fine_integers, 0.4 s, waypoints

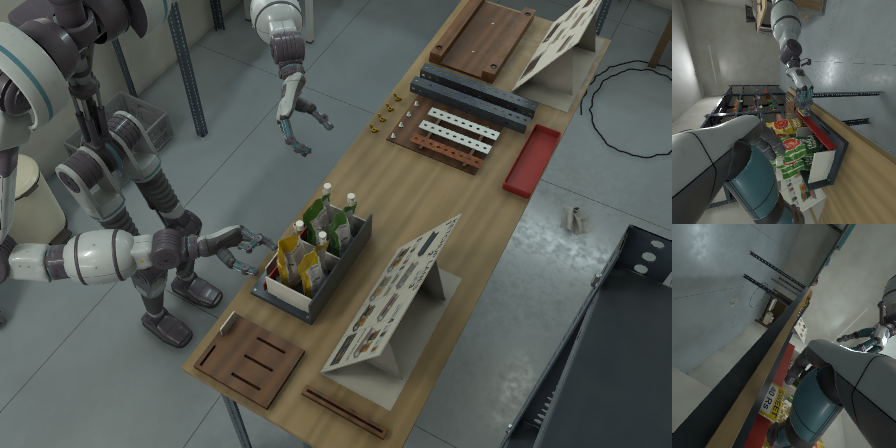R 549 -76 30, 100 1 -5, -1 100 -1, 45, tips 21 14 153, 21 103 155, 9 55 83. L 536 234 204, 81 -7 -58, 8 100 0, 89, tips 21 -3 153, 30 -113 154, 6 -113 154. Base. Camera 1216 -812 1499, -30 51 -81, 87 50 -1
54919,-7642,2998,-148,16163,-20,4502,2103,1371,15302,2127,10293,15452,879,5534,8347,53605,23363,20379,905,21833,-435,8949,2106,-288,15330,3011,-11270,15443,583,-11283,15411,0,0,0

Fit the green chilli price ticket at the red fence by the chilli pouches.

52699,-12708,6480,-86,18409,-71,4519,2103,1271,15302,2127,10193,15453,878,5478,9137,53561,23348,20384,905,21830,-424,8940,2120,-312,15328,3017,-11290,15442,587,-11304,15413,-11,-6,4
